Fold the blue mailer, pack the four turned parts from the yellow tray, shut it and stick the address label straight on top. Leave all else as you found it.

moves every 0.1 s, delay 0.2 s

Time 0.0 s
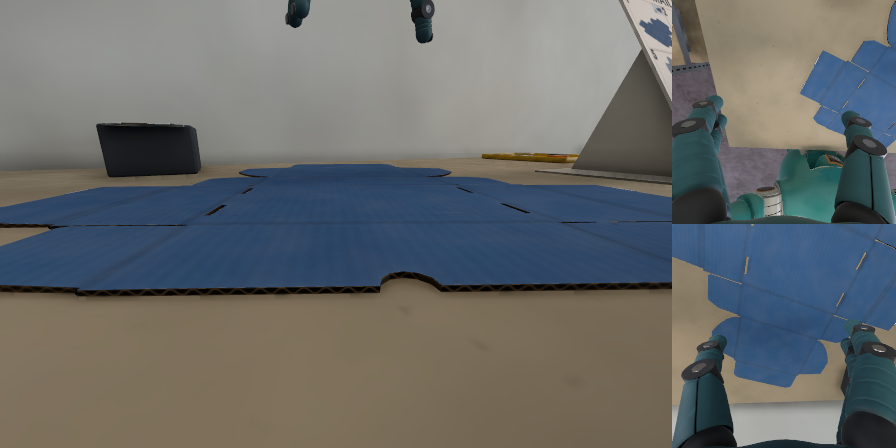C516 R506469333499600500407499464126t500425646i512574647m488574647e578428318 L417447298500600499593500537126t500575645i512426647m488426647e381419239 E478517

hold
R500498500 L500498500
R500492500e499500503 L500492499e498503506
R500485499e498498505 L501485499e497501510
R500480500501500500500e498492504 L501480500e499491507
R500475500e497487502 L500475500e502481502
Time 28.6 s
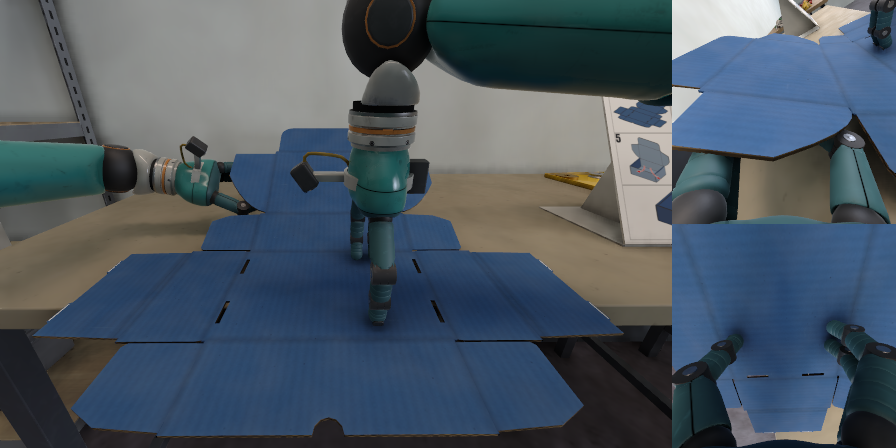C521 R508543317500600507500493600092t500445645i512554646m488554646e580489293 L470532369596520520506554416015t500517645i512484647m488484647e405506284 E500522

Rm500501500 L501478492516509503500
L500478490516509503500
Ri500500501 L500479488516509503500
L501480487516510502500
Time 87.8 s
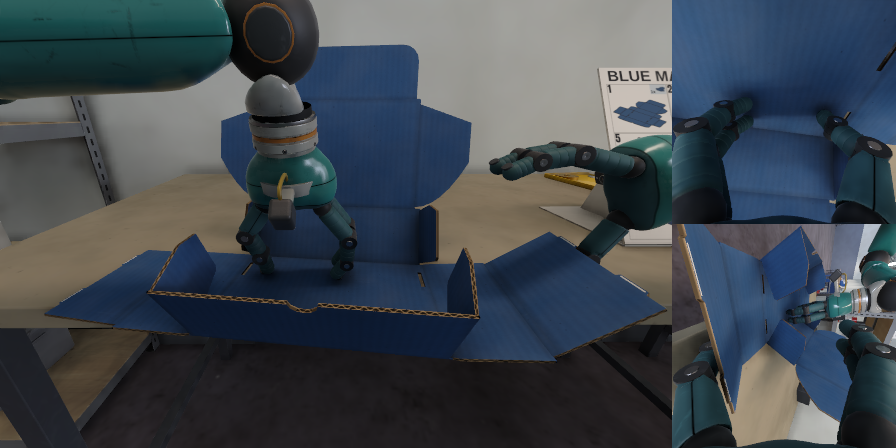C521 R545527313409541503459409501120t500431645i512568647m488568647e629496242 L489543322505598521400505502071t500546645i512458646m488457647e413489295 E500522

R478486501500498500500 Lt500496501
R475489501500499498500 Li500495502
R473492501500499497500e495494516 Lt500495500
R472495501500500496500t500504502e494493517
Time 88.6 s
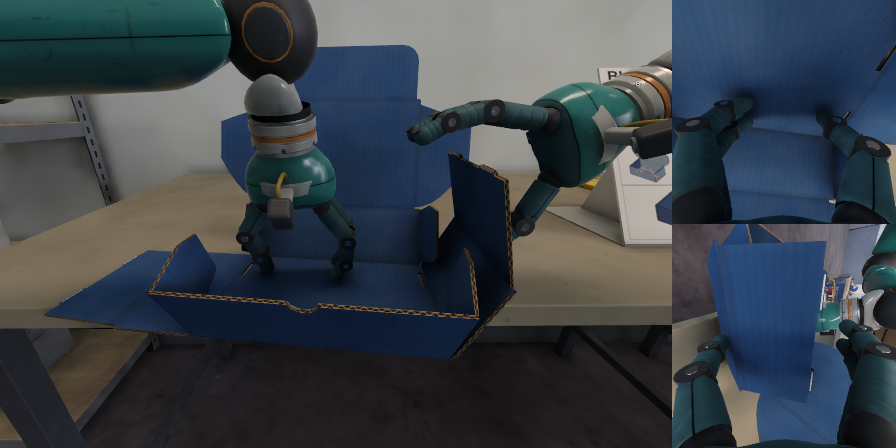C521 R525518313413549501451413500121t500430645i512568647m488568647e625493254 L489543322505598521400505503070t500545646i512458646m488457647e412489295 E500522

Lt500495500
R507500502499500502500
R520499502499500506500 Li500494501
R527501502500500507500t500502500 Lt500495500
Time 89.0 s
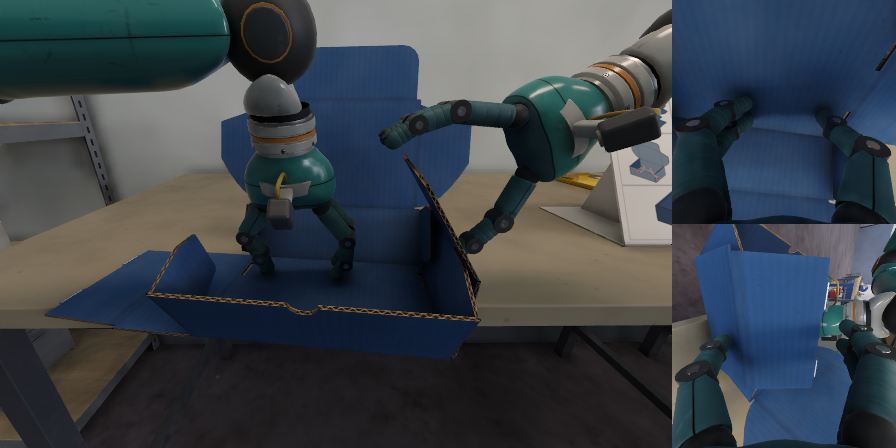C521 R521519313415553501447415500119t500432646i512568647m488568647e623491259 L489543322506598521400505503070t500545645i512458647m488457647e412489295 E500522

R529504502500500507500
R526505502500500506500t500501500e508504483 Lt500495500
R522506502500500505500e506503486
R514505502500500504500t500499500 Li500494502
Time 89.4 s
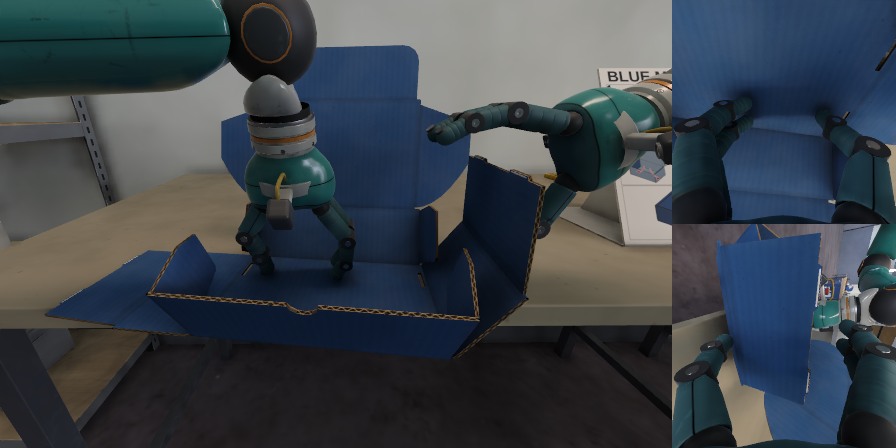C521 R532519313410544501456410500118t500433646i512568647m488568647e626494252 L489543322505598521400505503070t500544645i512457646m488457647e412489295 E500522

R506503502t500498500
R501502501
hold
hold
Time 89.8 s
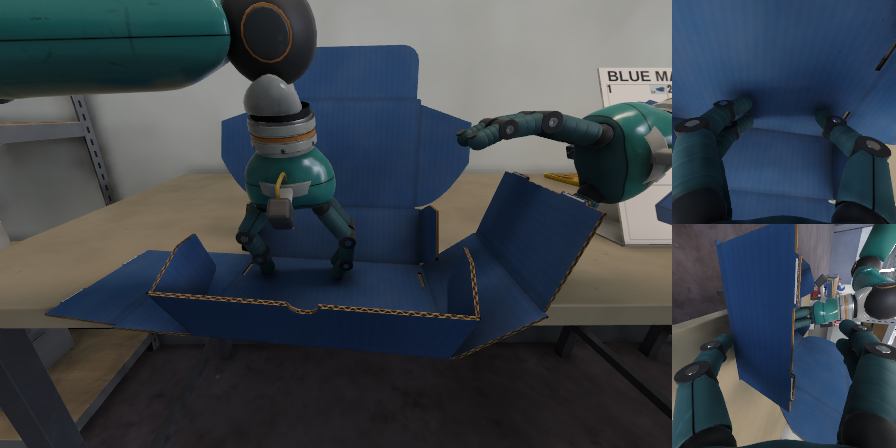C521 R537520313408540501460408500119t500432646i512568647m488568647e627495247 L489543322506598521400505503070t500544645i512457646m488457647e412489295 E500522

hold
R500501502
R500501503
Lt500495501
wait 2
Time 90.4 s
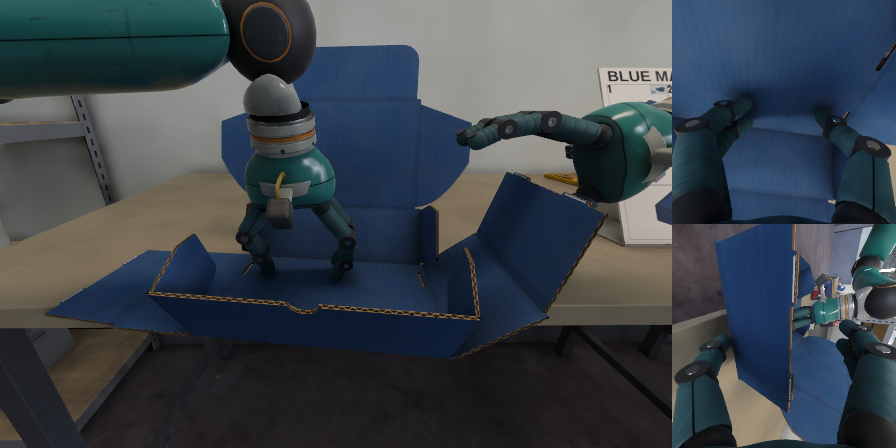C521 R537520314409540501460409500120t500431646i512568647m488568647e627495248 L489543322506598521400505503070t500544645i512457646m488457647e412489295 E500522

R514501497499504497500t500506500i500495500m500495500
R526497492499508493500t500512500i500489500m500489500 L500509501t500495500
R524479491499508486500i500489500m500489500 L501496501
R514462494498506479500t500507499i500490499m500490499 L502478501e502485505
R499455498498503475500t500505500i500489500m500489500e499452516 L502454502501499500500t500501500i500498500e503472507
